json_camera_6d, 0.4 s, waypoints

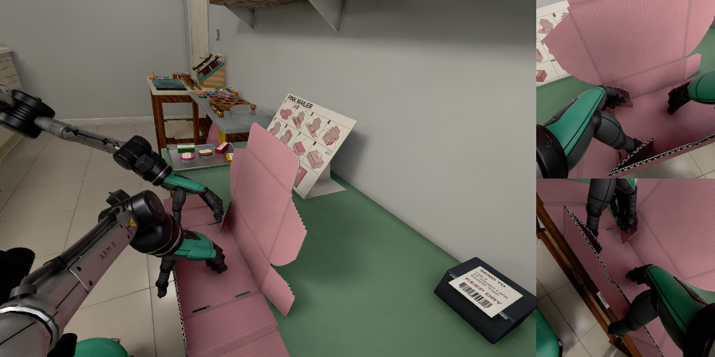R -163 200 503, -16 91 39, 63 -21 75, 96, tips 16 -8 123, 21 106 124, 4 107 125, -13 107 122, -28 104 102. L -172 110 613, 16 97 16, -89 21 -41, 84, tips 17 2 125, 22 -97 126, 4 -97 125, -12 -98 122, -28 -98 106. Base. Camera 457, 9 -87 -49
{"right": {"position": [-0.163, 0.200, 0.503], "rotation": [-0.762, -0.366, 0.534, 0.627, -0.214, 0.749], "gripper": 0.096, "thumb": [0.016, -0.008, 0.123], "index": [0.021, 0.106, 0.124], "middle": [0.004, 0.107, 0.125], "ring": [-0.013, 0.107, 0.122], "little": [-0.028, 0.104, 0.102]}, "left": {"position": [-0.172, 0.110, 0.613], "rotation": [0.431, 0.075, -0.899, -0.888, 0.214, -0.407], "gripper": 0.084, "thumb": [0.017, 0.002, 0.125], "index": [0.022, -0.097, 0.126], "middle": [0.004, -0.097, 0.125], "ring": [-0.012, -0.098, 0.122], "little": [-0.028, -0.098, 0.106]}, "base": [0.000, 0.000, 0.000]}

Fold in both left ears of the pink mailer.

{"right": {"position": [-0.165, 0.211, 0.505], "rotation": [-0.761, -0.370, 0.532, 0.619, -0.168, 0.768], "gripper": 0.096, "thumb": [0.015, -0.008, 0.123], "index": [0.022, 0.106, 0.124], "middle": [0.004, 0.110, 0.127], "ring": [-0.012, 0.106, 0.122], "little": [-0.028, 0.104, 0.102]}, "left": {"position": [-0.171, 0.112, 0.615], "rotation": [0.433, 0.078, -0.898, -0.887, 0.211, -0.410], "gripper": 0.087, "thumb": [0.017, 0.004, 0.123], "index": [0.021, -0.099, 0.125], "middle": [0.004, -0.097, 0.126], "ring": [-0.012, -0.098, 0.122], "little": [-0.028, -0.098, 0.106]}, "base": [0.000, 0.000, 0.000]}
